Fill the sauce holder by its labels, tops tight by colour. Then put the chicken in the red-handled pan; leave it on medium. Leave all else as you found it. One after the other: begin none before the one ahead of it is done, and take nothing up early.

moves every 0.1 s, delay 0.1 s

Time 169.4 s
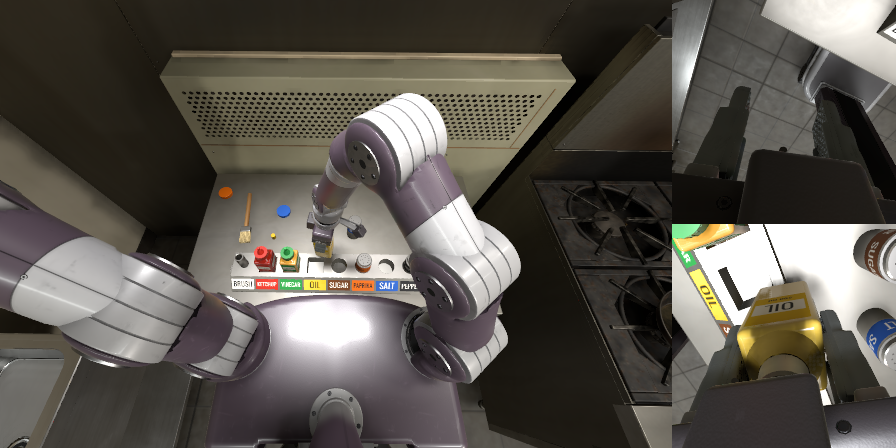C561 R488675325487599502510499600053e515555300 L387659285500600500596500526049e423544272 E500560

R487511482499489502500
R494504492
R499500497
hold
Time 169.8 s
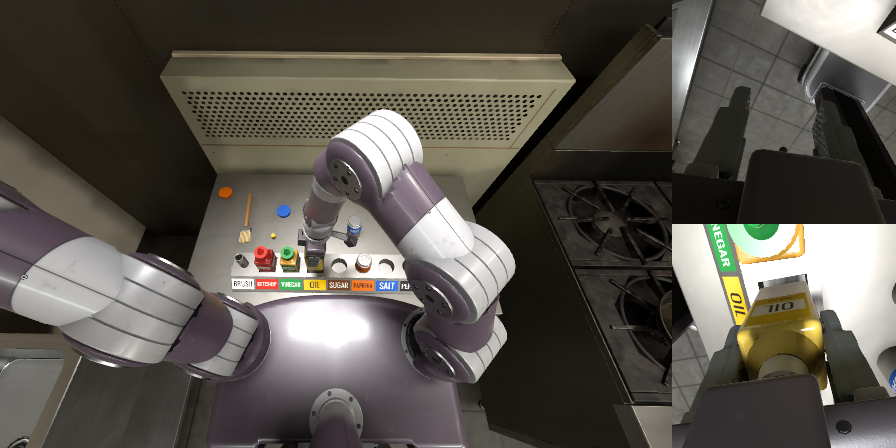C561 R484678320486599500500500600053e512558299 L387659285500600500596500526049e423544272 E500560

hold
R501503500e501505499 Le505504498
R502507500500501501500
R502510499
R501513499
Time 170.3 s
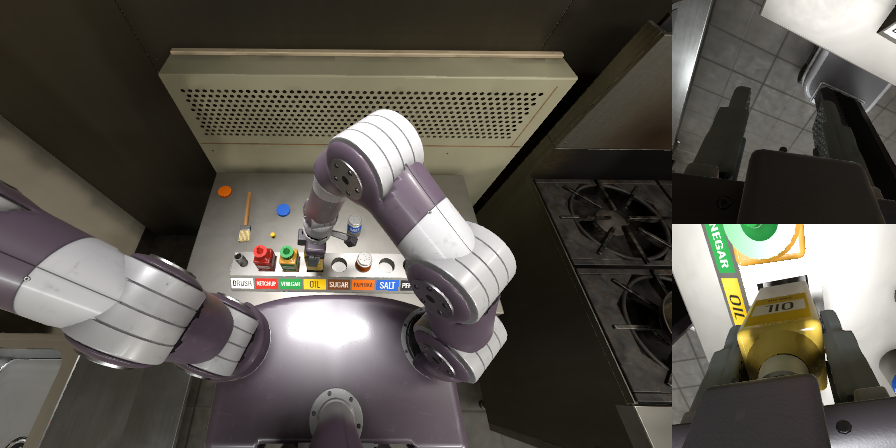C561 R484679320485599500501500600053e513559300 L387657285500600500596500526049e424543271 E500560

R501519499
R501522499
R501518500
R502511499
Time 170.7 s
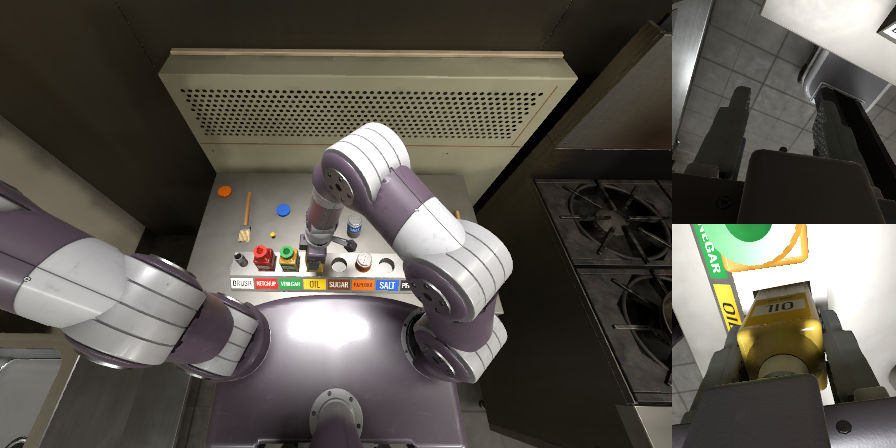C561 R484688320485599500501500600053e510567302 L387658285500600500596500526049e424543271 E500560

R502504499
R501500499
hold
hold
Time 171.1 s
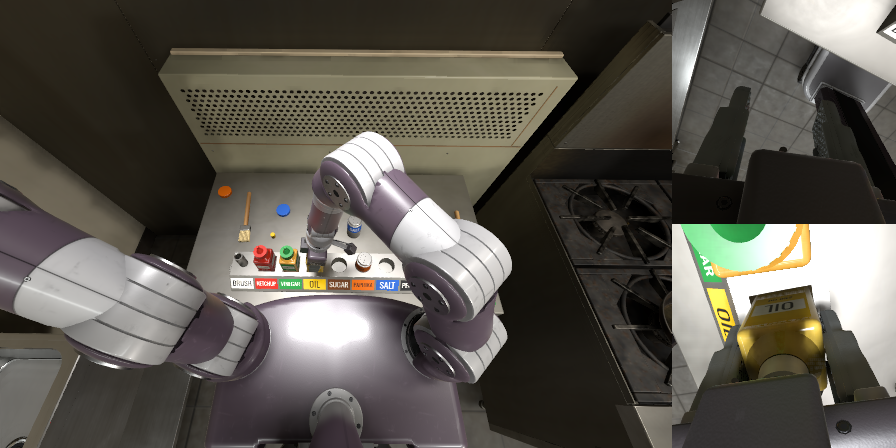C561 R484690320485599500501500600053e510568303 L387658285500600500596500526049e424543271 E500560

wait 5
R501500498500500500511
hold
hold
R501497500
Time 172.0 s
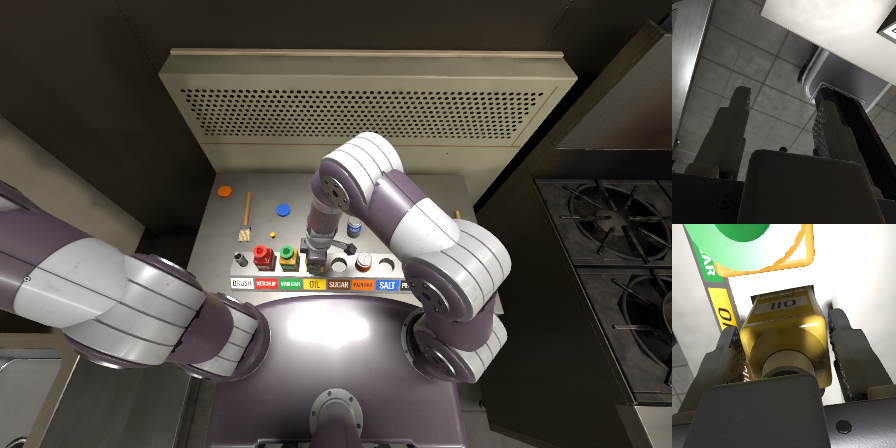C561 R484690320485599500501500600064e510568303 L387658285500600500596500526049e424543272 E500560

R502490500
R502482499
R502474500
R503467502500502500500
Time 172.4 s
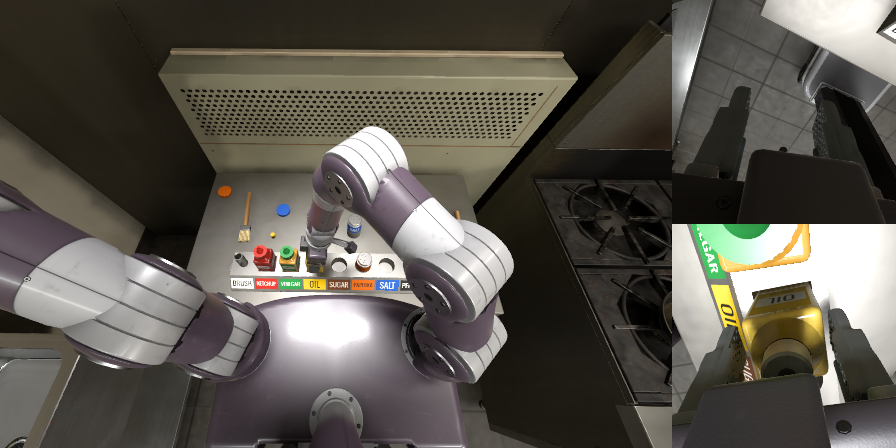C561 R484685320485599500501500600064e512561301 L387658285500600500596500526049e424543271 E500560

R511462509499510498500
R522461519498519496506
R533473530498527496500
R540490537497533495500
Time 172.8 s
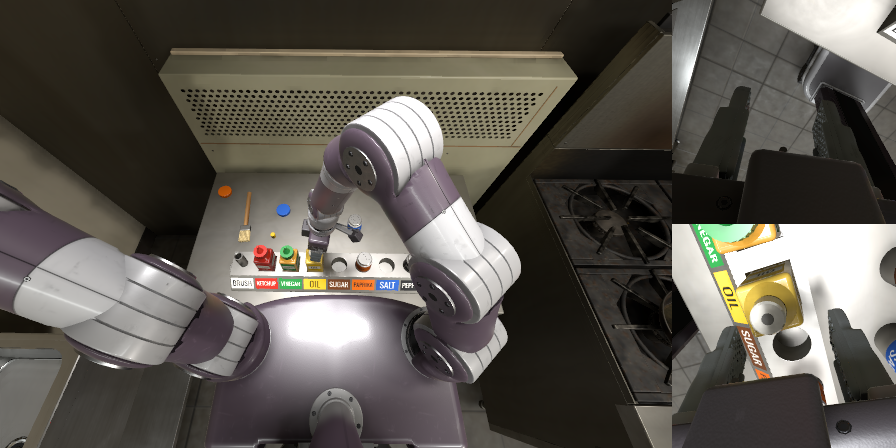C561 R491669327488599502521501598070e521550300 L387658285500600500596500526049e424543272 E500560

R541509539497536495500
R540523538498536495500
R538528535498532495500
R535526532498527496500
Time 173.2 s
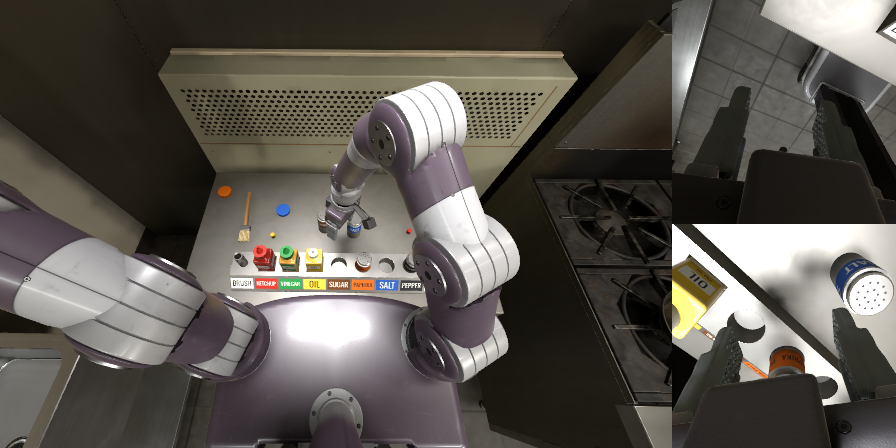C561 R507674343496600501567502574070e526558312 L387658285500600500596500526049e424543271 E500560

R528517524500518497500
R519508515500510498500
R510502507
R503500502501501499500
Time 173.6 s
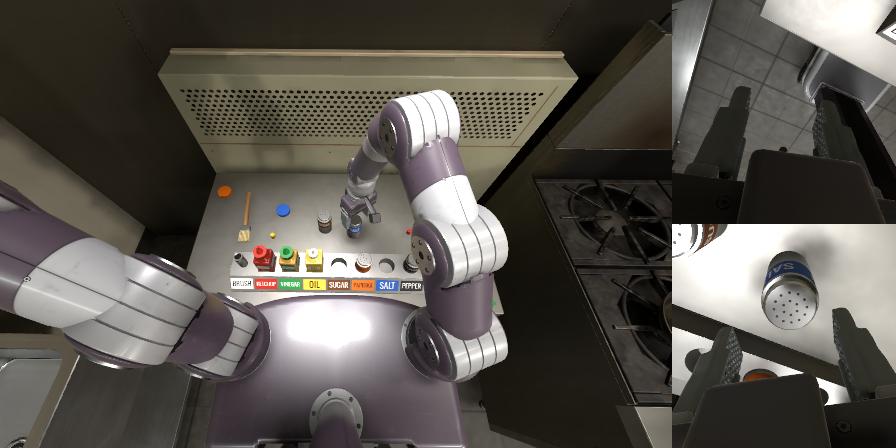C561 R517680353499600499583501556070e530563319 L387658285500600500596500526049e423543271 E500560

hold
hold
R500508500
R499518501
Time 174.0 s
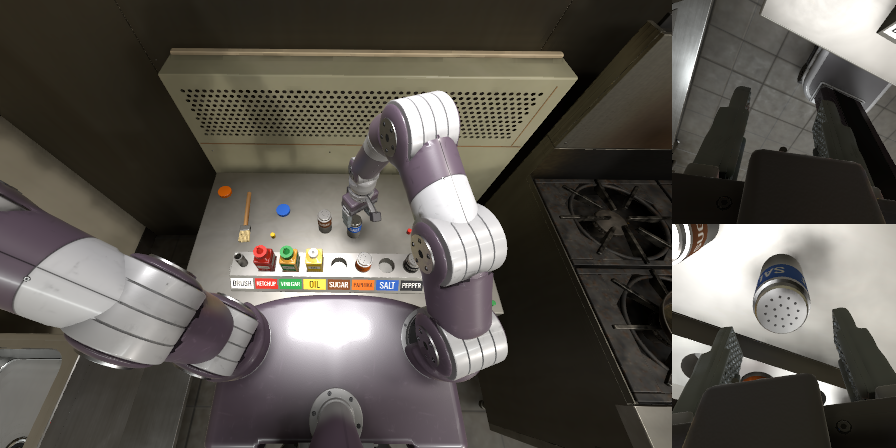C561 R517682353500600500583500556070e529565319 L387658285500600500596500526049e424543271 E500560

R498525503
R498528503
R499523502
R500515501
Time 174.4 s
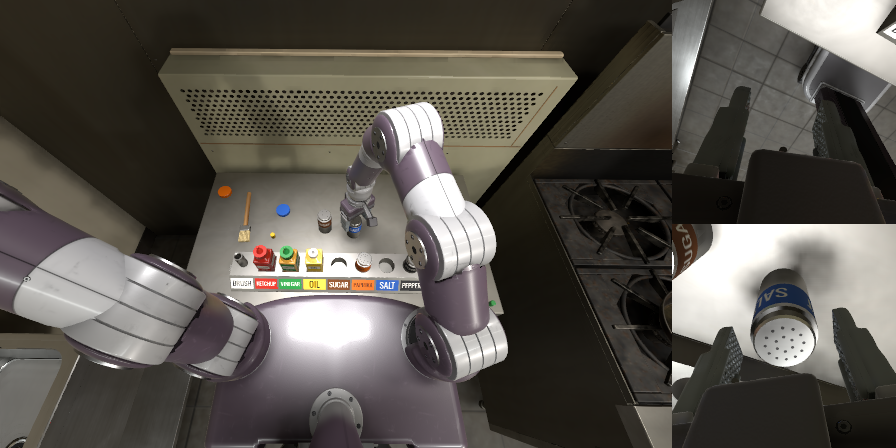C561 R516693355500600500583500556070e527574324 L387658285500600500596500526049e424543271 E500560

hold
R501501499
hold
R501499499500501500460
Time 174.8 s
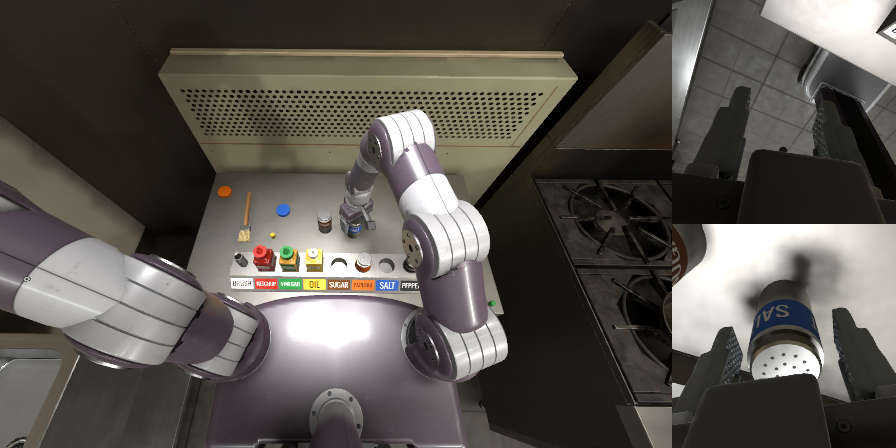C561 R516695355500600500583500556070e527575325 L387658285500600500596500526049e424543271 E500560

R501499500500501500460
R501499499500500500460
R501499499500500500490
R501498499500500500490
R501492499500500500490
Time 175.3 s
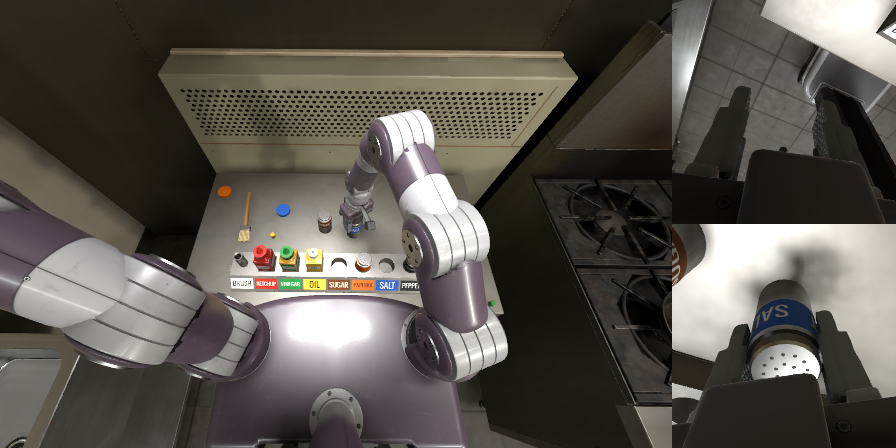C561 R516695355500600500583500555047e527575325 L387658285500600500596500526049e424543271 E500560

R503483498
R512473491501499500500
R522466481500498500500
R530468472
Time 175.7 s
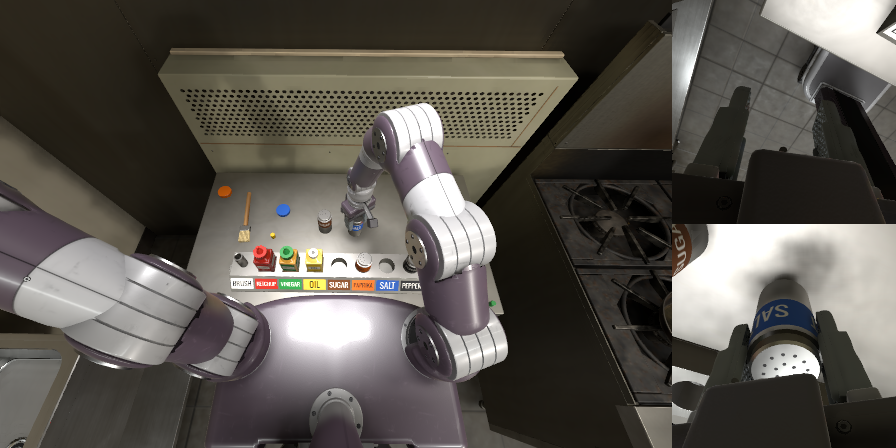C561 R519687352500600501583499556047e531565319 L387658285500600499596500526049e424543271 E500560

R536475465499498500500
R537483460
R534490456499498500500
R527499454500498499500
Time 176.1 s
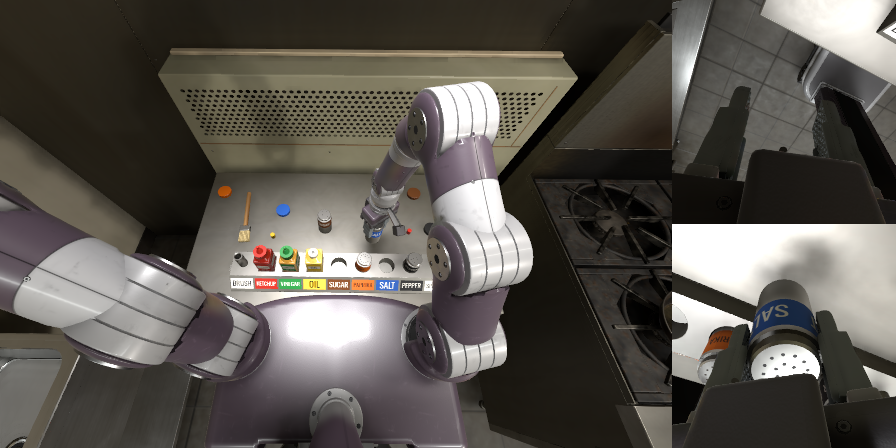C561 R535677335499600500581500559047e541554311 L387658285500600499596500526049e423543271 E500560

R520506455500498499500
R511507466
R505506479
R502504490
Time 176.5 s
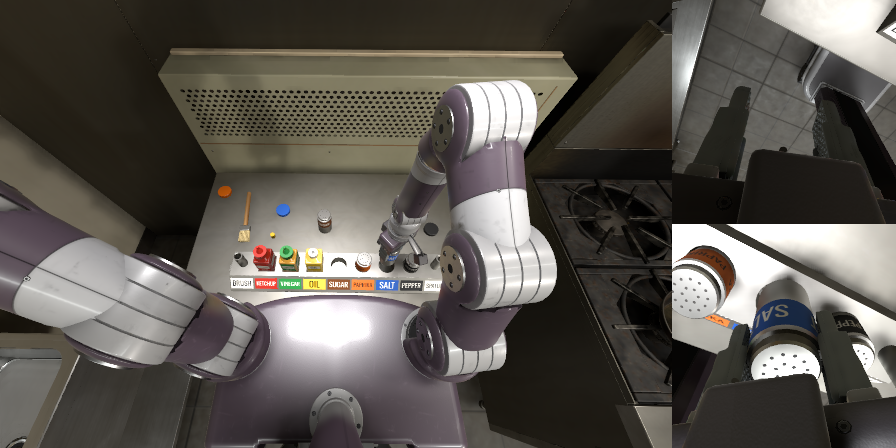C561 R541679322500600501580499560047e543554309 L387658285500600500596500526049e423543272 E500560

hold
R501499499
hold
hold
R500503500
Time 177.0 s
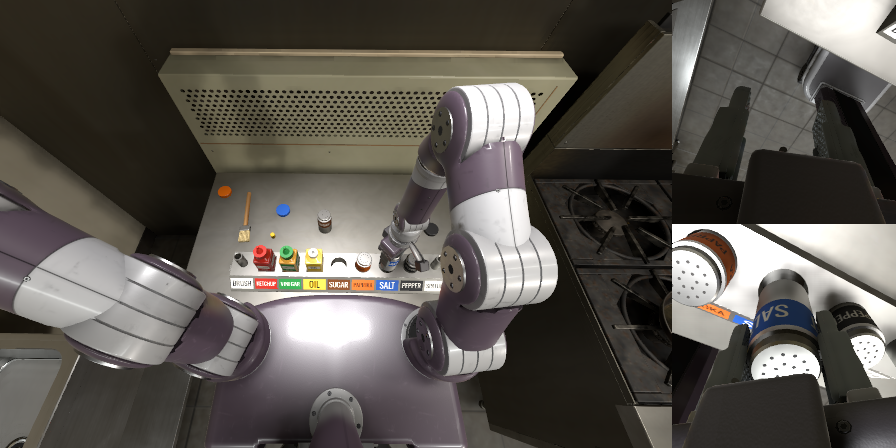C561 R541680320500600500580500560047e543554309 L387658285500600500596500526049e423543271 E500560

R500508501e499507513 Le501500500
R500511501500500501500
R500514500
R500519499
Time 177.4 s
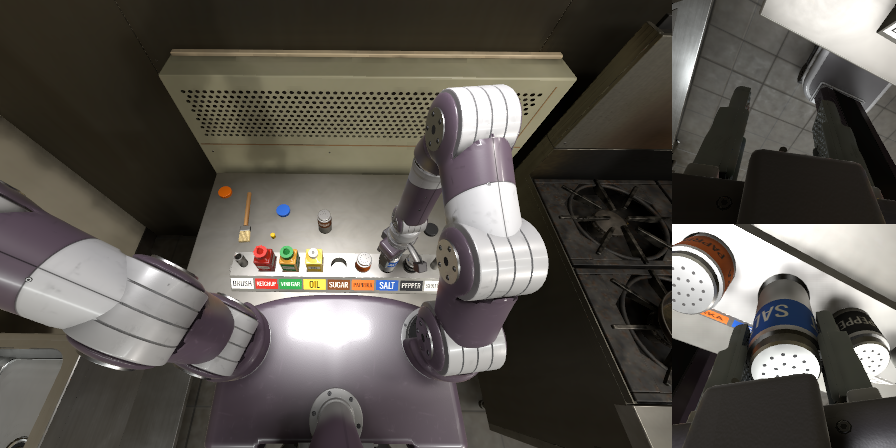C561 R541685320500600500580500560047e543559315 L387658285500600500596500526049e424544271 E500560

R501522499
R501518498
R501511498
R501504499
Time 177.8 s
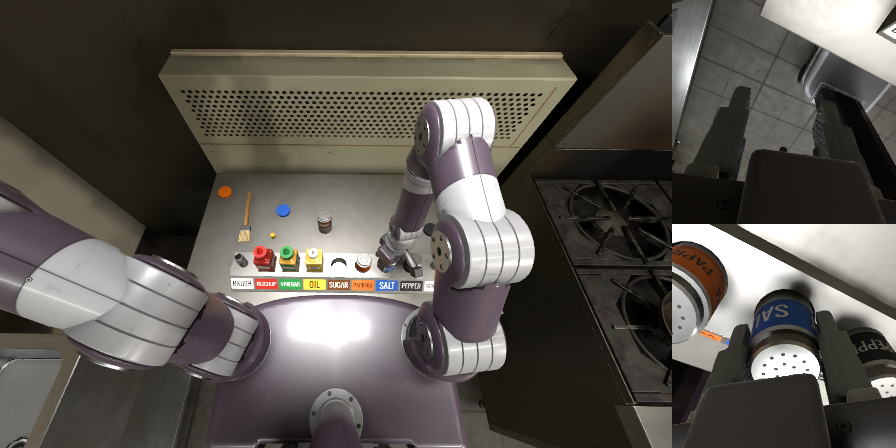C561 R541694320499600500580500560047e542567320 L387658285500600500596500526049e424544271 E500560

R501500499
hold
hold
R500500499500500500512
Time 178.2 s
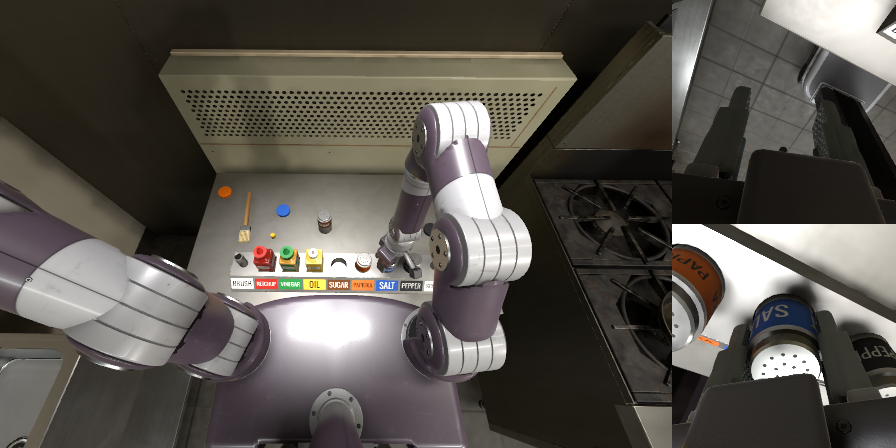C561 R541695320499600500580500560047e542567320 L387658285500600500596500526049e424544271 E500560

R500501499
R501500499
R501497500
R501490500
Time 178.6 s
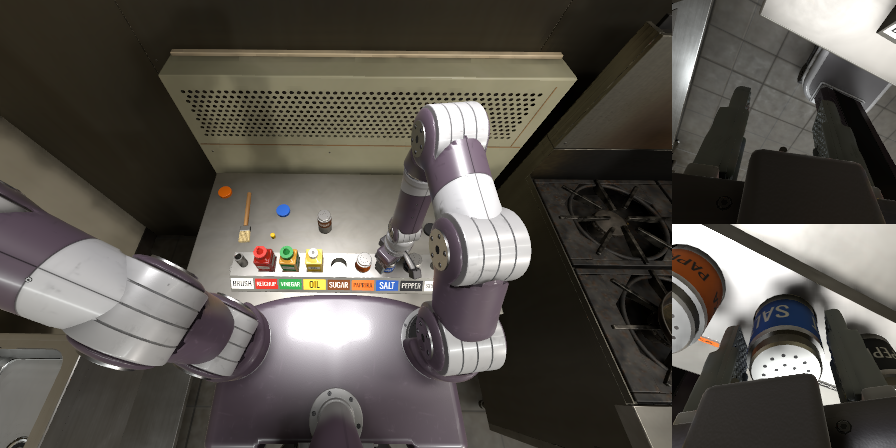C561 R541695320499600500580500560059e542567320 L387658285500600500596500526049e424544271 E500560

R501482499
R501473498
R502468499
R502479499
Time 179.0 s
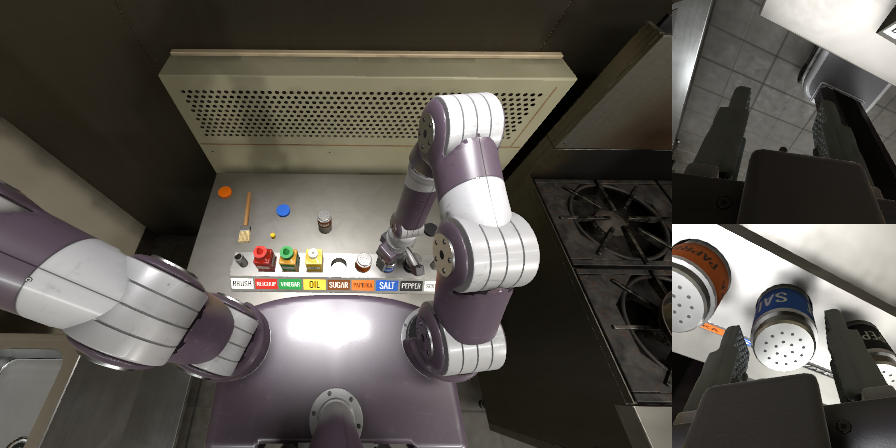C561 R541684320500600501580500560059e543557313 L387658285500600500596500526049e424544271 E500560

hold
R505497499500501500478
R522486497500503500500
R538478493500505500500
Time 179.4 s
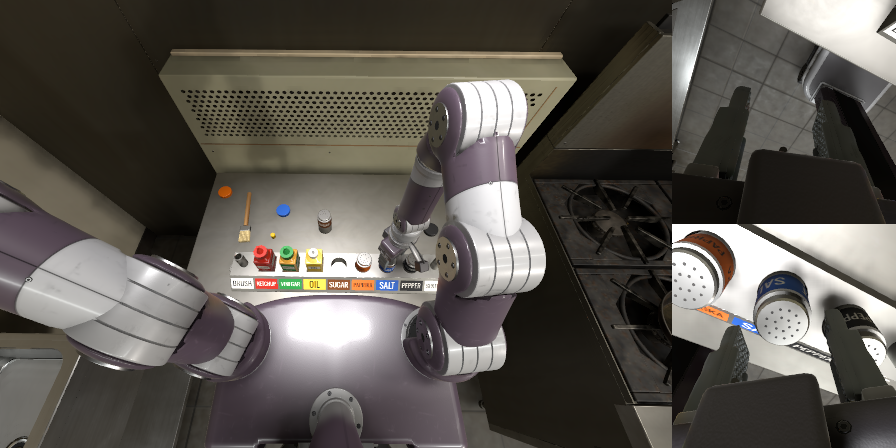C561 R545679320500600501581500558037e547553310 L387658285500600499596500526049e424544271 E500560

R542483491500505500500
R540492492499505500500
R539495494499505500500
R545497493499507500500
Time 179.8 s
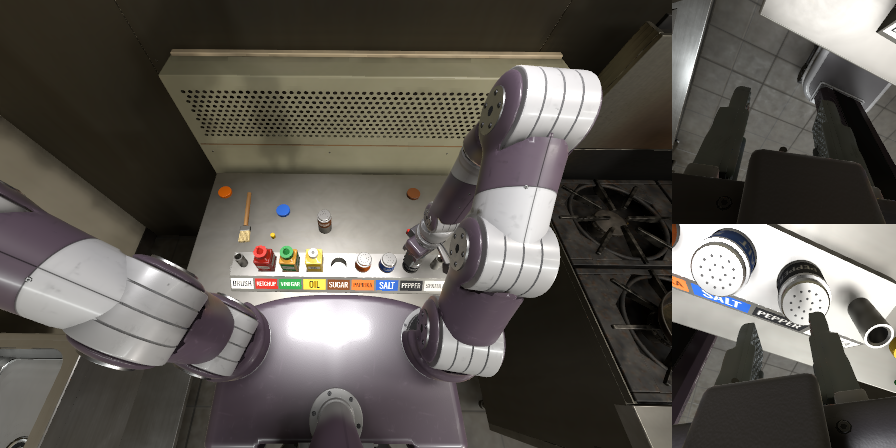C561 R560676317500600500585500553037e561549308 L387658285500600500596500526049e423544272 E500560

R554500490499509500500e540503480 Le499500500
R560504487500509500500
R560506486501510500500
R558512482500510499500
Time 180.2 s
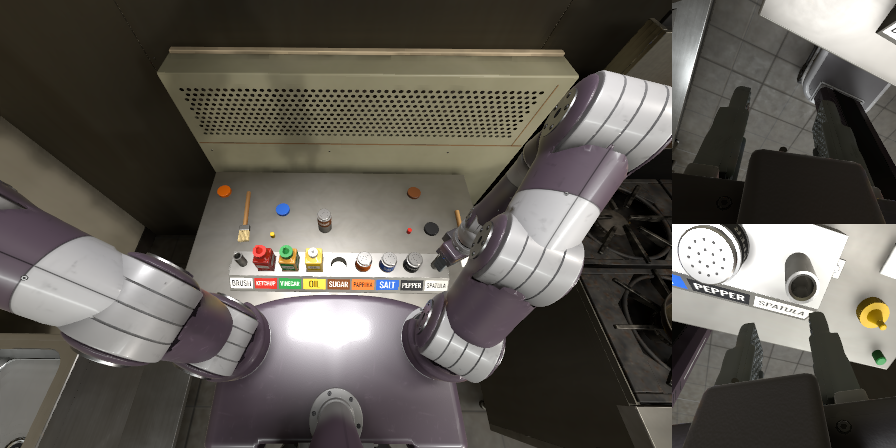C561 R584675312499600500591501541037e580550300 L387656285500600500596500526049e423542271 E500560

R557517481500510499500
R555520479500510499500
R552523476500509499500
R545527473499507499500
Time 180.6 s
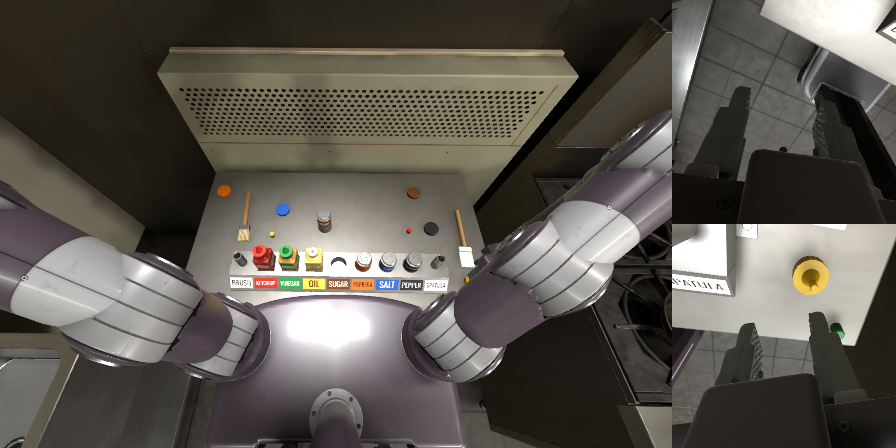C561 R610685303499600500597501526037e599559293 L387657285500600500596500526049e423542271 E500560

R537530470499506499500
R523526475500505499500
R511519482500503499500
R504510490
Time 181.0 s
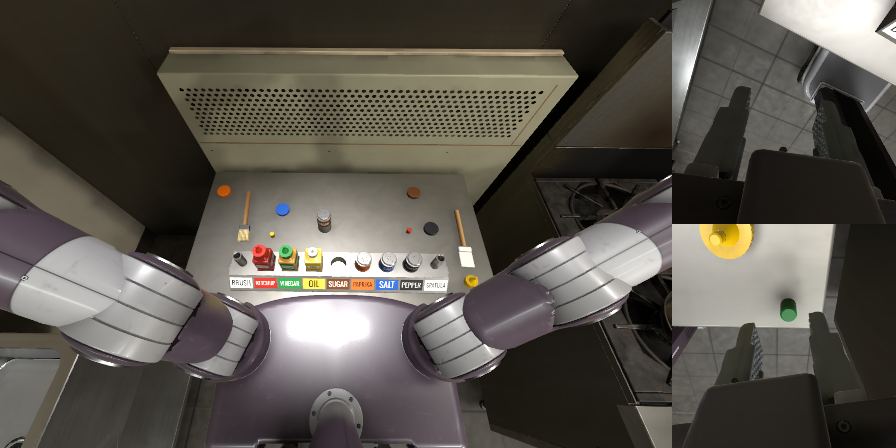C561 R620695294499600500598501519037e610570287 L387656285500600500596500526049e423542272 E500560

hold
hold
hold
hold
